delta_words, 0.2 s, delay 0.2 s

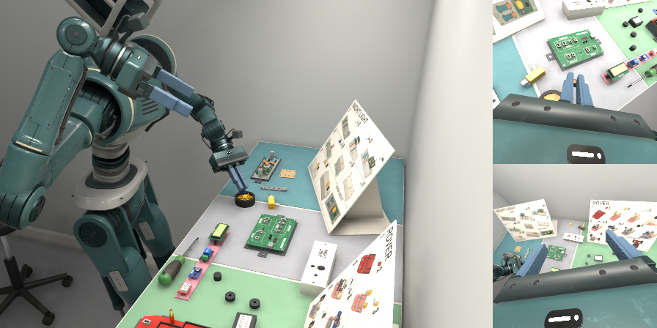R -115 246 765, 83 55 6, 9 -2 -100, 110. L -19 641 1137, 44 62 -66, -83 -1 -56, 7. Base. Camera 732, 0 45 89, 100 1 0

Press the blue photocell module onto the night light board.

R right 0 L right 22 up 34 away 96 ccw 12 close 7
